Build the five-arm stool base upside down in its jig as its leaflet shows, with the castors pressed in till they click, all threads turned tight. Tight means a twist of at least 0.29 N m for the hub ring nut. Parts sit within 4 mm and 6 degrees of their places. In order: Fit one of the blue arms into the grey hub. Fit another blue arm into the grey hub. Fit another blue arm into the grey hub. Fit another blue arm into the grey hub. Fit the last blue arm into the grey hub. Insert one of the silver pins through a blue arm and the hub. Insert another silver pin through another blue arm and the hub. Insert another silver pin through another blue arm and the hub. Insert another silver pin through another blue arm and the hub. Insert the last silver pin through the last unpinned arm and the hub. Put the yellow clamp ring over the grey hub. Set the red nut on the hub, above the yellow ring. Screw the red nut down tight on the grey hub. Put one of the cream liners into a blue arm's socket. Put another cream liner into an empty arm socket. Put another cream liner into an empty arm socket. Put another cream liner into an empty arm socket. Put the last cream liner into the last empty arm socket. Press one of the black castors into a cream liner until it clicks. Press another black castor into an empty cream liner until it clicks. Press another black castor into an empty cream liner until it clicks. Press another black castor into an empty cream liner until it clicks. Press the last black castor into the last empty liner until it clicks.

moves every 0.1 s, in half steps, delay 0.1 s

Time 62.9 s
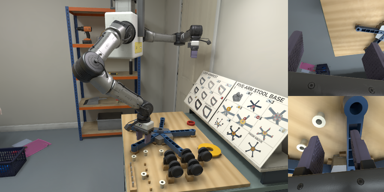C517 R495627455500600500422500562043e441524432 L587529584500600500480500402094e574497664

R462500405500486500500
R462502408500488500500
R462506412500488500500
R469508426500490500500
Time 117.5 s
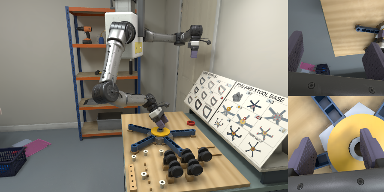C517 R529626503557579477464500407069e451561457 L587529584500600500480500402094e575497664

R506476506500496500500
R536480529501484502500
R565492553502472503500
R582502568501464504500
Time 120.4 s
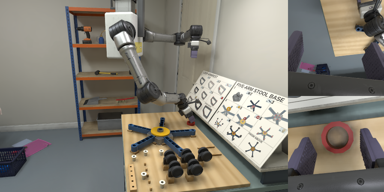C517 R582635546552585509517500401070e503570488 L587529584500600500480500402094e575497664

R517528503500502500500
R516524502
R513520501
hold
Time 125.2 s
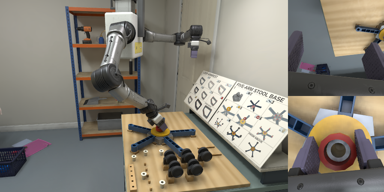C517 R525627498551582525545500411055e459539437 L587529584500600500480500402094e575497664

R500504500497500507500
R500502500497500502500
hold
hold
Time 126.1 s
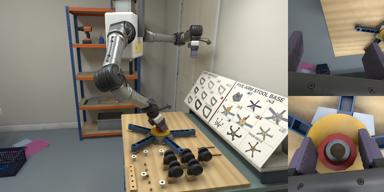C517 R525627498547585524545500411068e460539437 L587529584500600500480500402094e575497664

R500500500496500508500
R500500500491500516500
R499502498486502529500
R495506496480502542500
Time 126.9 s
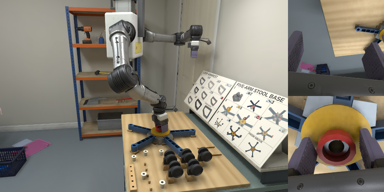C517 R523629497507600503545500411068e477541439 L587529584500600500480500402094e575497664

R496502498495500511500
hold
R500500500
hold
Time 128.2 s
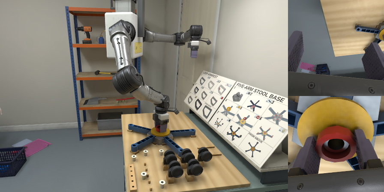C517 R522629496500600500538500408055e478542440 L587529584500600500480500402094e575497664

R500500500500578500500
R500500500500600500500
R500500500500610500500
R500500500500614500500
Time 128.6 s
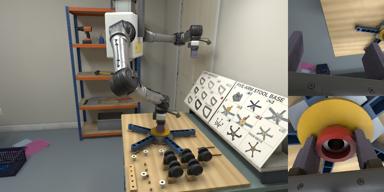C517 R522629496500600500471500404055e473546442 L587529584500600500480500402094e575497664

R500500500500612500500e465526516
R500500500500614500500
R500500500500614500500
R500500500500614500500
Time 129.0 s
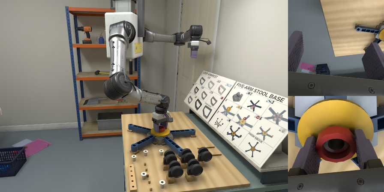C517 R522629496500600500409500459055e466551446 L587529584500600500480500402094e575497664

R500500500500614500500
R500500500500614500500
R500500500500612500500
R501500502500612500500
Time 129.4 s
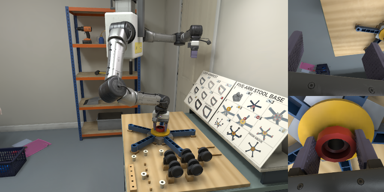C517 R522630496500600500409500542055e459557451 L587529584500600500480500402094e575497664

R501500502500614500500
R501500502500614500500e460536549
R501500502500614500500
R503500501500614500500
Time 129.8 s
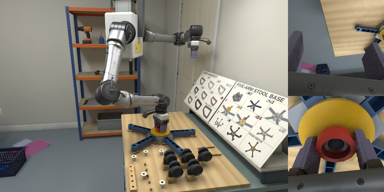C517 R522630496500600500473500596055e451564461 L587529584500600500480500402094e575497664

R503500501500612500500
R502500499500612500500
R502500499500614500500
R502500499500614500500
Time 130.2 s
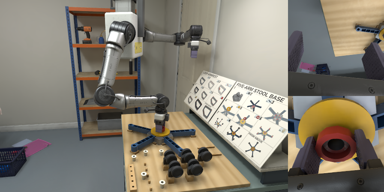C517 R522630496500600500555500584055e444572476 L587529585500600500480500402094e575497664

R502500499500614500500
R502500499500614500500
R502500499500612500500
R500500500500608500500
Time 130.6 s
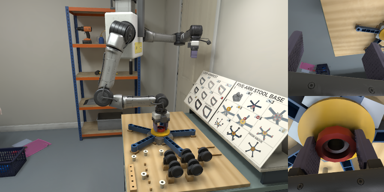C517 R522630496500600500599500513055e441579498 L587529585500600500480500402094e575497664

R500500500500588500500
R500500500500562500500
R500500500500532500500
hold
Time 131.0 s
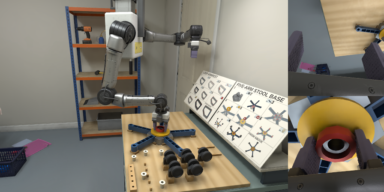C517 R522630496500600500594500465055e442581512 L587529584500600500480500402094e575497664

hold
R500500500500500500511
hold
hold
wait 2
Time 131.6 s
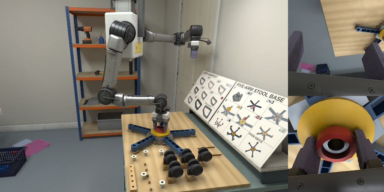C517 R522630496500600500593500464061e442581512 L587529584500600500480500402094e575497664

hold
R500500500500496500500
R500500500500476500500
R500498500500450500500e493494447
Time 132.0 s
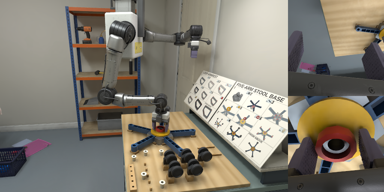C517 R522630496500600500595500468066e442581510 L587529584500600500480500402094e575497664

R501498497500420500500
R501500497500398500500
R500500500500386500500
R500500500500384500500
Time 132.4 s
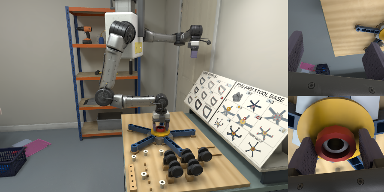C517 R522630496500600500595500531066e441577491 L587529584500600500480500402094e575497664

R500500500500384500500e520464397
R500500500501386502500
R500500500501386502500
R500500500503384501500
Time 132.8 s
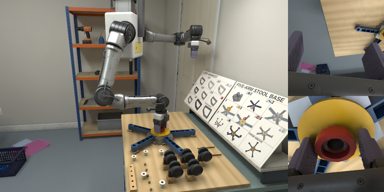C517 R522630496500600499537501593066e446569470 L587529584500600500480500402094e575497664

R500498500502384499500
R500498500500384500500
R500500500500384500500
R502500499501384502500
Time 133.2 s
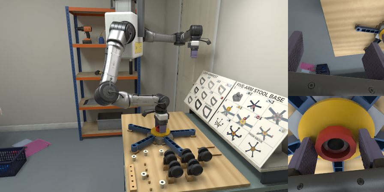C517 R522630496500600500452500588066e454561456 L587529584500600500480500402094e575497664

R500500500501384502500
R501500502500384500500
R500500500502386499500
R500500500500386500500
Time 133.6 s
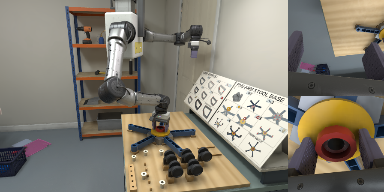C517 R522630496500600500402500519066e463554448 L587529584500600500480500402094e575497664

R500498500500384500500
R501498502501384502500
R500500500500384500500
R500500500500384500500
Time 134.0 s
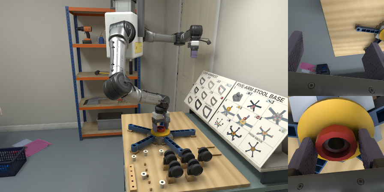C517 R522630496500600500422500437066e470549444 L587529584500600500480500402094e575497664

R500500500501386502500
R502500499501390502500
R500500500500410500500
R498500501500434500500
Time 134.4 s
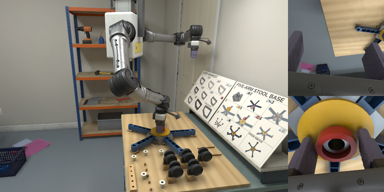C517 R522630496500600500494500400066e476544441 L587529584500600500480500402094e575497664

R498500501500464500500
hold
R500500500
hold
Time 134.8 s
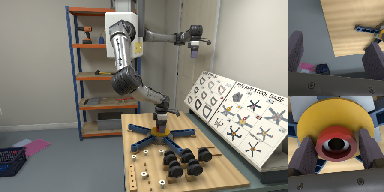C517 R522630496500600500516500401066e477543441 L587529584500600500480500402094e575497664

R500500500500500500460
R500500500500500500460
R500500500500500500460
hold
R500500500500500500460
R500500500502500499460
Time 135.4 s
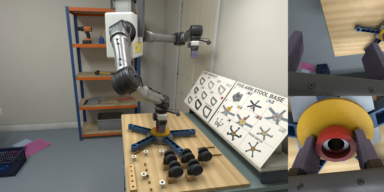C517 R522630496500600500516500401055e477543441 L587529584500600500480500402094e575497664

R500500500500504500490
R500500500500522500490
R500500500502546499490
R500500500500574500500
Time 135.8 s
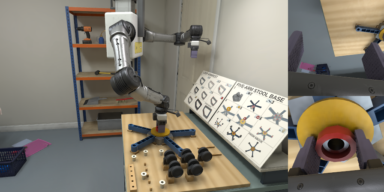C517 R522630496500600500499500400055e476544441 L587529584500600500480500402094e575497664

R500500500500596500500e469522511
R501500502500606500500
R501500502500610500500
R501500502502610499500
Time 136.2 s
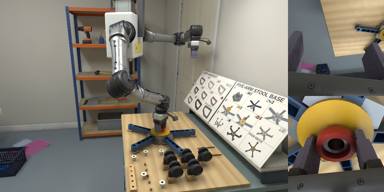C517 R522630496500600500430500429055e470549444 L587529584500600500480500402094e575497664

R500500500500610500500
R501500502500610500500
R501500502500610500500
R501500502500610500500
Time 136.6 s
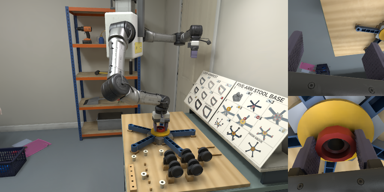C517 R522630496500600500400500503055e463554448 L587529584500600500480500402094e575497664

R501500502500610500500
R501500502500610500500
R501500502500610500500
R501500502500610500500e461536546
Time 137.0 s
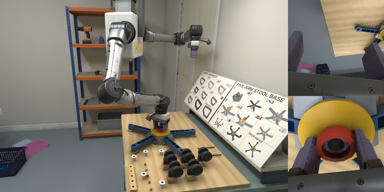C517 R522630496500600500435500576055e456560455 L587529584500600500480500402094e575497664

R501500502500610500500
R501500502500610500500
R501500502500608500500
R501500502500608500500
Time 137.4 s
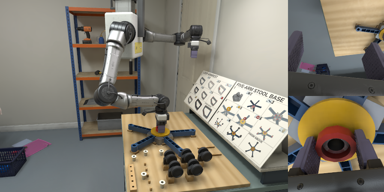C517 R522630496500600500512500599055e448568466 L587529584500600500480500402094e575497664

R501500502500610500500
R501500502500610500500
R501500502500610500500
R501500502500610500500
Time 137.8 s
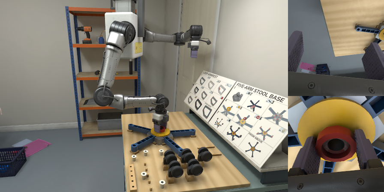C517 R522630496500600500581500558055e442575484 L587529584500600500480500402094e575497664

R500500500500610500500
R500500500500608500500
R500500500501608502500
R500500500500610500500
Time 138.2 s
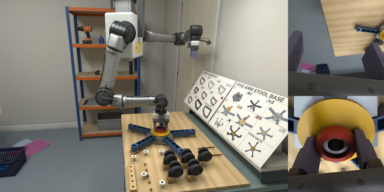C517 R522630496500600500598500480055e441580506 L587529584500600500480500402094e575497664

R500500500500606500500e522508596
R500500500501584502500
R500500500501558502500
R500500500500530500500
